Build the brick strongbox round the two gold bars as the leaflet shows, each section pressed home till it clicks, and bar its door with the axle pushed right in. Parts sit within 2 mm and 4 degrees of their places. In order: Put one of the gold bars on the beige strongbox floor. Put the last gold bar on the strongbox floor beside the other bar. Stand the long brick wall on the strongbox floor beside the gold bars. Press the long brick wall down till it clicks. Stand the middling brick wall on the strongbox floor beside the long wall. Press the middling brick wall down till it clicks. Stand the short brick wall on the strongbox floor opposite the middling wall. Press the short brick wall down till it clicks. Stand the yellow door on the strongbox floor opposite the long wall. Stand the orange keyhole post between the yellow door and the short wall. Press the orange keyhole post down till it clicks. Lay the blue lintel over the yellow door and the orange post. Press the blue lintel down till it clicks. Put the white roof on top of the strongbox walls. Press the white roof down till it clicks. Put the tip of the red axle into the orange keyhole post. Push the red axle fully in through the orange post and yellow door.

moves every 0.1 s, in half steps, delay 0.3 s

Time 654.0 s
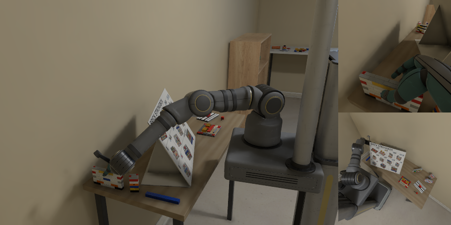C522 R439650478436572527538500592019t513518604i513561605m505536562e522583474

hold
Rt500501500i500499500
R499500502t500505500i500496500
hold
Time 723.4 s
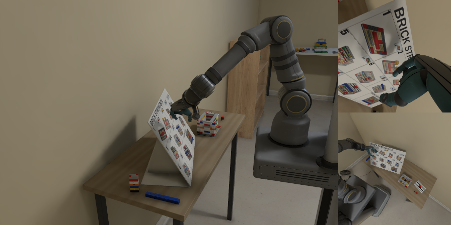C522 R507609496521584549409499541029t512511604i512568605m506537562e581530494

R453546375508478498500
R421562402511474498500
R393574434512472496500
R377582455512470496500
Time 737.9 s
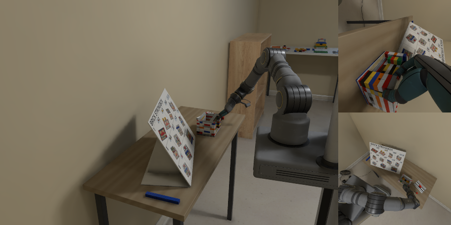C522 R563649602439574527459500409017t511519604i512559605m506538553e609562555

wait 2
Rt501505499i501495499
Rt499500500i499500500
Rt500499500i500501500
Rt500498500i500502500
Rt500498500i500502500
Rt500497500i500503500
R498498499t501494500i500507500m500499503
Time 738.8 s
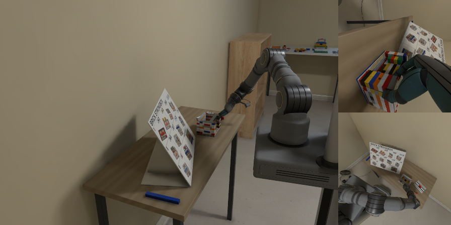C522 R563649603439574527459500409019t511518604i512561605m506538553e609563555

Ri500508500m500499506
Ri501507500m500499506
Ri501505500m500500505
R500492500i501500500m500500504
R500476500i500498500
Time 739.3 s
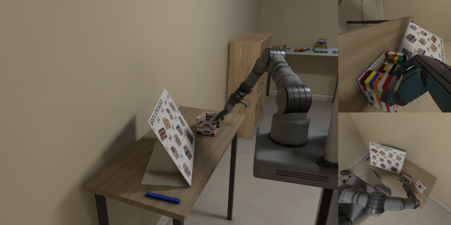C522 R563649603439574527459500409028t512512604i512568605m506537557e609563555

R500464500
R498458499
R502466508i500499500
R509478523
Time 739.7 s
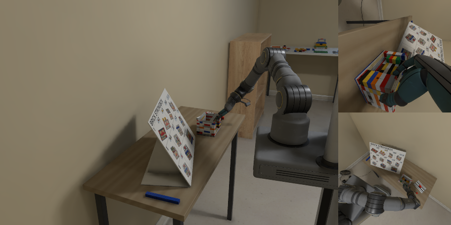C522 R563647603439574527459500409029t512511604i513569605m506537562e609562554

R516490534
R516500537
R513508530
R508514517
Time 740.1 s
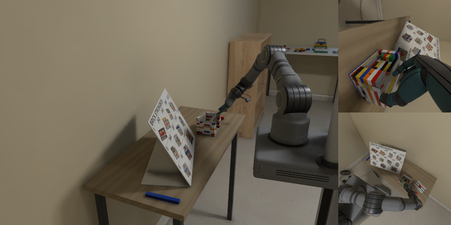C522 R564641605439574527459500409029t512511604i513568605m506537562e609559553

R503518509
R501522506
R501526503
R501532503
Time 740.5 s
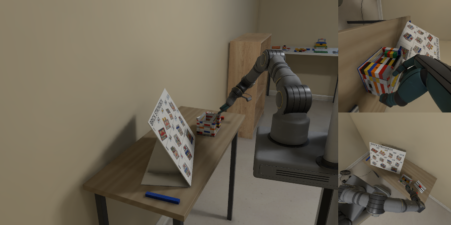C522 R566643609439574527459500409029t512511604i513568605m506537562e609564555

R498532503
R496530502i503496501
hold
R495528504i504494502
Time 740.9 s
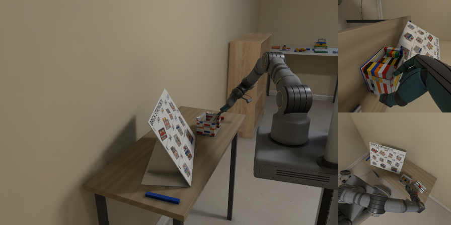C522 R566644610437573527459499409030t512511604i510571604m506537562e609567556

R497528505i504493502
R499528504i505493502
R497528501i505492501
R497528498i506490501
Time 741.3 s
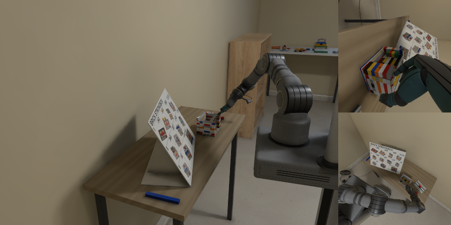C522 R566644610436573526459497409030t512511604i510571605m506537562e610568557

R495528497
R496528499i506489500
R494522501
R494512501i507489500
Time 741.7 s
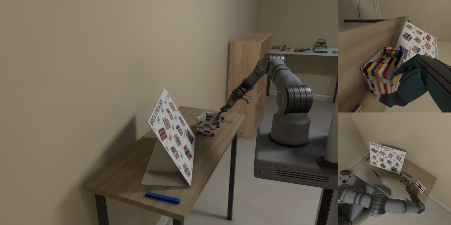C522 R566644610436573526459496409030t512511604i510570606m506537562e610569557

R496500499
R496488499
R498484499
hold
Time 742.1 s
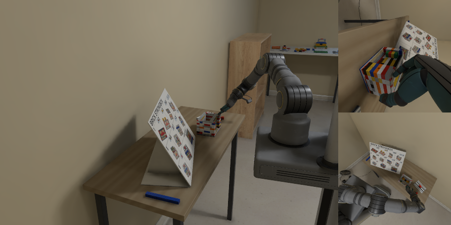C522 R566644609437573526459497409028t512511604i511567605m506537562e610568557

R498492499i501499500
Ri498506500
Ri497508500
Ri497506500
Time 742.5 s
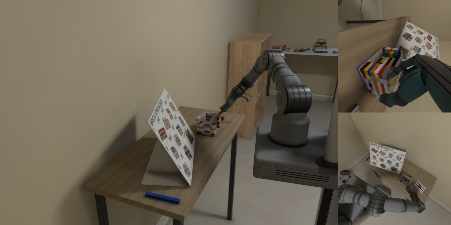C522 R566642609438574527459499409025t512511604i517559606m506537562e609565555

R497496498t500503500i497497500
R486480488t501506500e503480492
R470464473
R441468444t500501500
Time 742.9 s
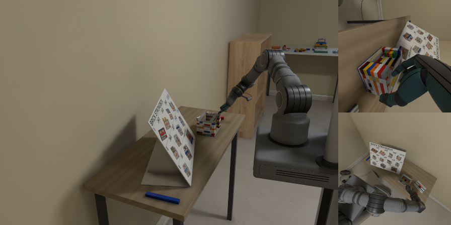C522 R566642609439574527459500409028t512511604i514567606m506537562e609564555

R414482417t500505500i500493499m500500499
R397496394t500501500i500499500m499500500
R392502384t500503499i500497499
R394500373t500501500i500502500m500500501e472444455
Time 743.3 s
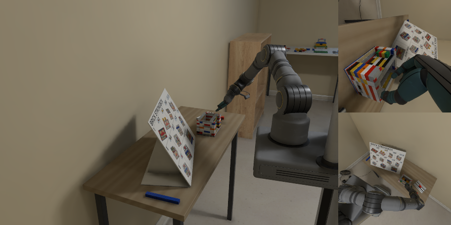C522 R560637604439574528459500409021t513516604i513561606m506537562e608559553

R399496366498498499500t500500501e476448453
R407488362499496497500t500499500e478448450
R413482359
R423478356499496497500
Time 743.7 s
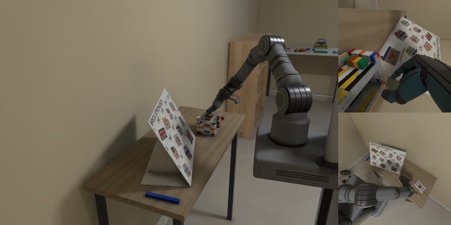C522 R543637585439574528459500409017t513519604i513559605m505536562e603548546

R430476351498496499500
R437476348498496499500
R444476346
R449480344
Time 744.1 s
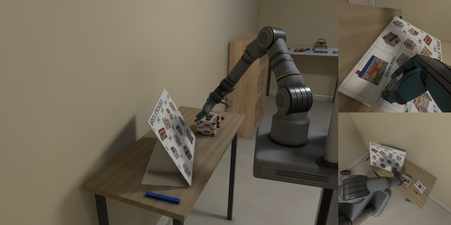C522 R529635562439575527461501408018t513518604i513560605m505537562e599540537

R454482345501498498500
R455486343
R457486340e491480448
R460488339498498499500
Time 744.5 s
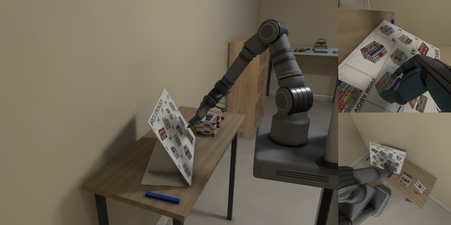C522 R519631537439575525462500408018t513518604i513560605m505537562e597532526

R461488340
R463488342
R463490342
R464492340
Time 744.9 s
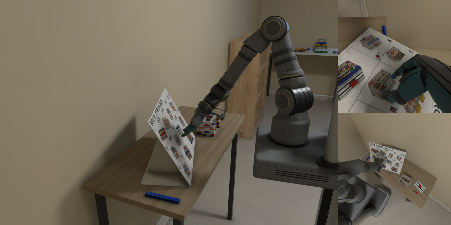C522 R512629511439575525462501407018t513518604i513560605m505537562e595529517

R464498337
R464516340
R465538350
R467572368
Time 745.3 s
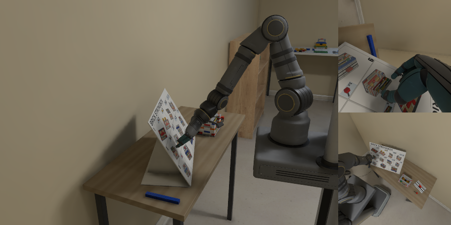C522 R506627485439575525463501407018t513518604i513560605m505537562e590528510

R468600393
R475614426
R481612456502500501500
R487594480
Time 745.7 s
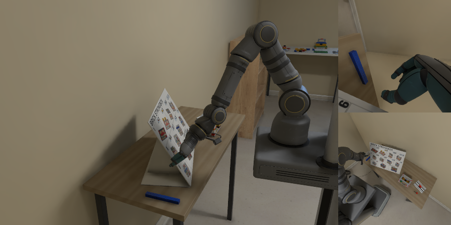C522 R499636459440576524463500407018t513518604i513560605m505537562e573534498

R492572494
R496544499
hold
hold
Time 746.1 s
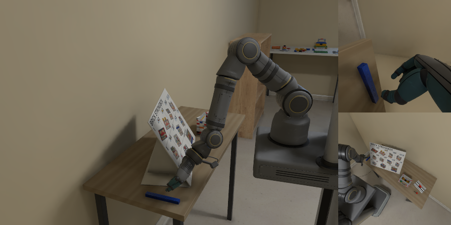C522 R497651453439576525463501407018t513518604i513560605m505537562e562544493

hold
hold
R499500502
hold
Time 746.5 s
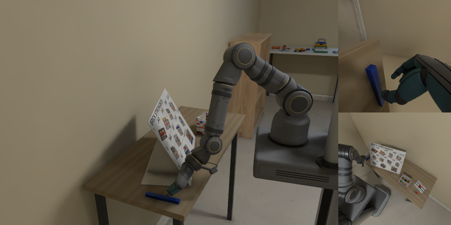C522 R496655453439575525463501407018t513518604i513560605m505537562e558548493

R494506506
R486518510
R477530513
R471536515497500501500
R472534513
R478528512
R485518509
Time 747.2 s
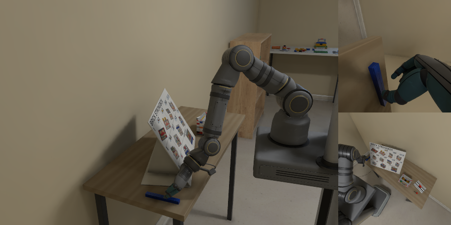C522 R494658454439575525463501407018t513518604i513560605m505537562e556551493

R491510506
hold
hold
hold
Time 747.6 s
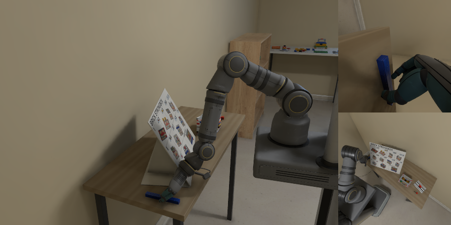C522 R490663455439576524463500407018t513518604i513560605m505537562e553556495

Rt500502500i500498500
Rt500504500i500495500
hold
Rt500504500i500495500
Rt500503500i500495500
Rt500503500i500495500
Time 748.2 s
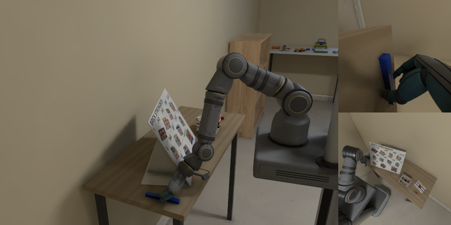C522 R490663456439576524463500407016t513519604i513558605m505537562e553557495

Rt500503500i501495500
Rt500503500i501495500
Rt500503500i501495500
Rt500502500i500496499
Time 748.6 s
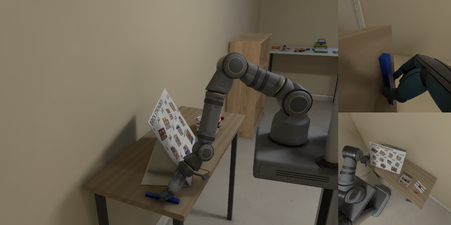C522 R490663456439576524463500407009t513523604i513552605m505537562e553557495

Rt500506498i501493497m500500498
Rt501510497i502490496m500500497
R499494502t501507498i501494498
R500470500t500504499i500497499m500500497
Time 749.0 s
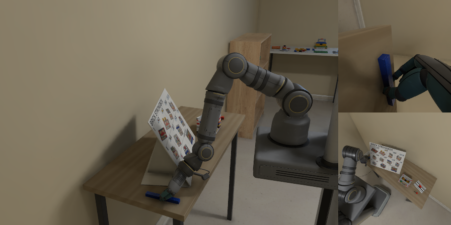C522 R490663456439576524463500407007t513524605i513550606m505537562e553557495

R502438501m500500497
R501402503e550428511
R502374504m500500498
R503358507
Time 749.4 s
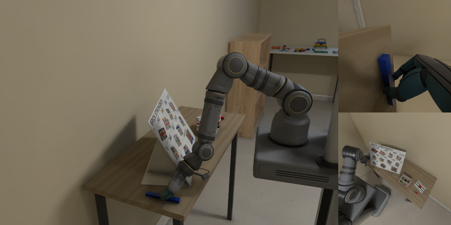C522 R490662456439576524463500407006t513525604i514549605m505537559e553556495

R506352506i501495498
R506344509t501506499i501494498m500500498
R507338512t501507498i501493498
R509340515t501508498i501492498m500500498
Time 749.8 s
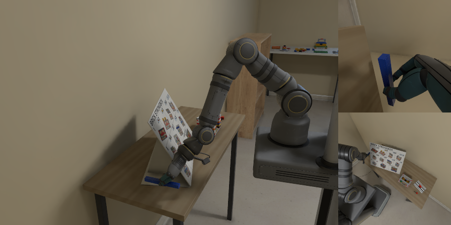C522 R490644456439576524463499407006t513525604i513549605m506537557e563543497

R515350522t501509497i502491497m500501498
R521374530t501509497
R525398538t501511497i502489496
R530418546m500500499
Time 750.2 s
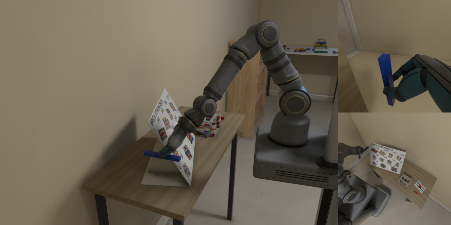C522 R491618457439576523463499407006t513525604i513549605m506537555e580530499

R538442563500502500500
R547464586500504500500
R552484606500508500500
R553500626499512502500
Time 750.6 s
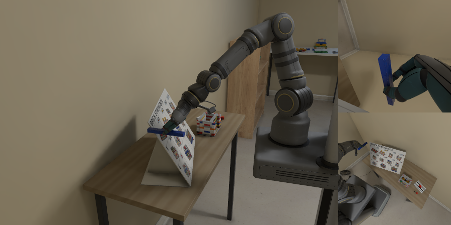C522 R495600462439576524463500407006t513525604i514549605m506538553e594526506

R549512640499518502500
R542524647500524500500
R534532649500528500500
R527540647500530500500
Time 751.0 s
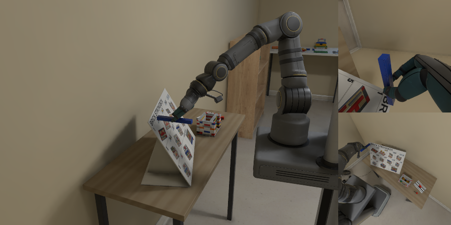C522 R504597480440576527459500409006t513525604i514549605m506538553e609528520

R523544647500532500500
R521548646501534498500
R521550646501538498500
R526554646501542498500
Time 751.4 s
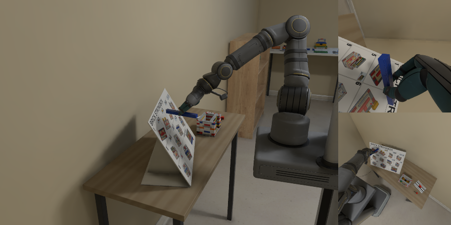C522 R509601502444576534447499415006t513525604i514549605m506538553e616531525

R534554645501546498500
R544552641502550501500
R551550637502554501500e477482473
R559550632502558501500e468480469
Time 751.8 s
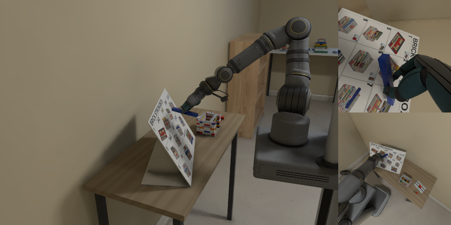C522 R513609526452576544431499427006t513525604i514549605m506538553e619532527

R565548627501562498500e458480470
R573546625501566498500e453484474
R580544622501570498500e453490484
R588544620503574499500
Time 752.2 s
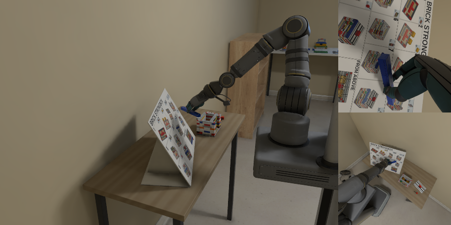C522 R523619551469576557412499453006t513525604i514549605m506538553e615530523

R595544618503576499500
R598546613503576499500
R594548600501572498500
R583550586501562498500
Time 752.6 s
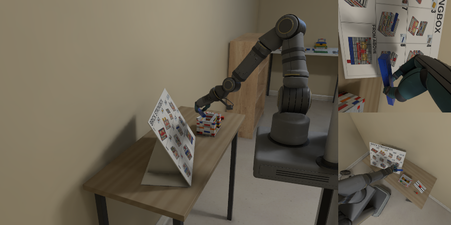C522 R534626568490576564401499485006t513525604i514549605m506538553e610529522

R566550567501550498500
R546546547501534498500e493532548
R526538529501522498500e496528538
R513524513t502507498i500493498
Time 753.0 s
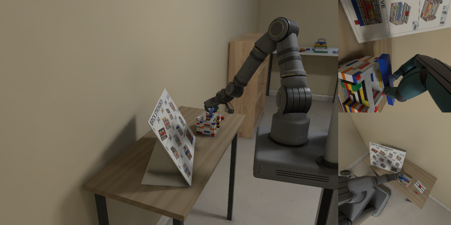C522 R550634586515576563403499524006t513525604i514549605m506538553e606532527

R504512505t502505499i500496499m500500501
Rm500500502
hold
Rt500505499m500499502
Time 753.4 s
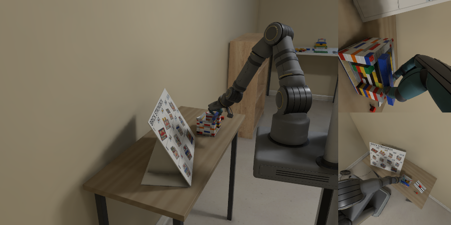C522 R557640592525575560408499539006t513525604i514549605m506538553e605536534

hold
R498502499498492499500
R498506499498484496500
R500508500498482496500
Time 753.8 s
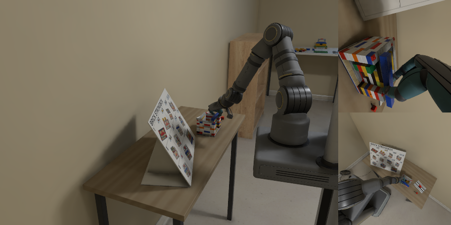C522 R557641592526575560408500540006t515525604i513549606m506537555e604537534

R502508501
R502508501
R501506498
hold
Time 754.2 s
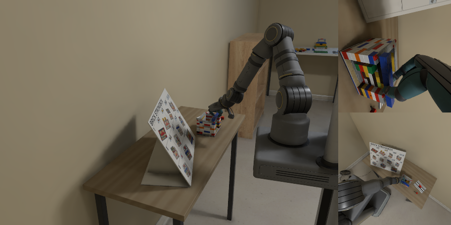C522 R557642592523575561406501534006t514525604i513549606m506537555e606537535

Rt499505499m500500501
R497500501
R493500503
hold
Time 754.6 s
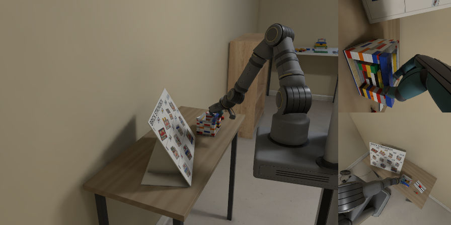C522 R557643592522576562405502532006t514525604i513549606m506537555e606538535

hold
R500500500
R504500498
hold
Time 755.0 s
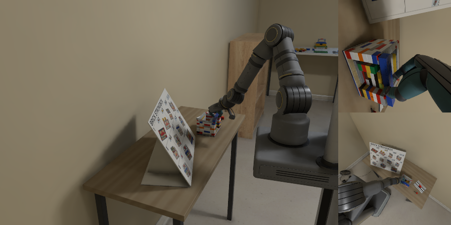C522 R557643592522576562405502532006t513525604i513549606m506537556e606538536

R504500498
R498500499
R494500501
R493500503
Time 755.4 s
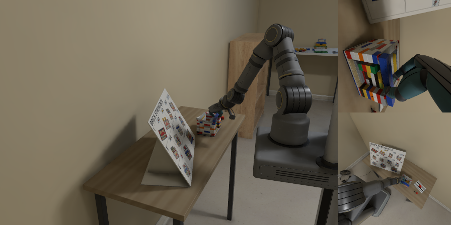C522 R557643592522576562405502532006t513525604i513549606m506537556e606538536

hold
R500500500
R504500498
hold
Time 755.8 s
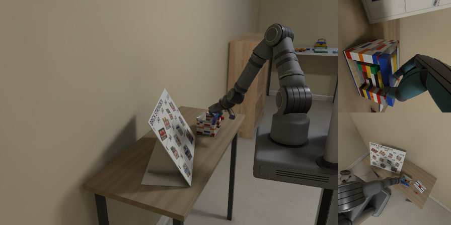C522 R557643592522576562405502532006t513525604i513549606m506537556e606538536

hold
R498500499
R494500501
R493500503
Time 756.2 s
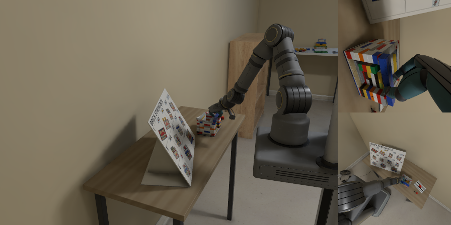C522 R557643592522576562405502532006t513525604i513549606m506537556e606538536

hold
R500500500
R504500498
R505500496
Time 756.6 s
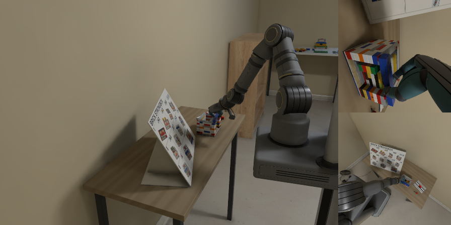C522 R557643592522576562405502532006t513525604i513549606m506537556e606538536

hold
R500502500
R498504503
hold
